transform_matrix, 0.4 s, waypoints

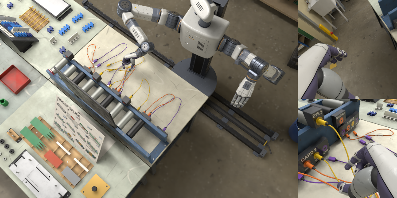R 507 -333 141, 60 9 -79, 14 -99 0, 16, tips 15 25 124, 15 69 125, 6 43 74, -10 40 66, -22 39 59. L 450 396 418, 0 0 -100, -100 0 0, 96, tips 15 12 123, 21 -106 124, 4 -106 125, -13 -107 122, -28 -104 102. Base. Camera 1203 338 1880, -31 -22 -93, -52 85 -3
right matrix: 0.785 0.139 0.604 0.507 0.109 -0.990 0.086 -0.333 0.610 -0.002 -0.793 0.141; gripper: 0.016; thumb: 0.015 0.025 0.124; index: 0.015 0.069 0.125; middle: 0.006 0.043 0.074; ring: -0.010 0.040 0.066; little: -0.022 0.039 0.059
left matrix: 0.001 -1.000 0.000 0.450 -1.000 -0.001 0.002 0.396 -0.002 0.000 -1.000 0.418; gripper: 0.096; thumb: 0.015 0.012 0.123; index: 0.021 -0.106 0.124; middle: 0.004 -0.106 0.125; ring: -0.013 -0.107 0.122; little: -0.028 -0.104 0.102
base: 0.000 0.000 0.000

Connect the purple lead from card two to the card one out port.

right matrix: 0.786 0.139 0.603 0.508 0.110 -0.990 0.084 -0.330 0.609 0.001 -0.793 0.142; index: 0.015 0.069 0.126; middle: 0.006 0.044 0.074; little: -0.021 0.039 0.060
left matrix: 0.001 -1.000 -0.001 0.450 -1.000 -0.001 0.000 0.399 0.000 0.001 -1.000 0.417
base: -0.010 -0.067 0.001
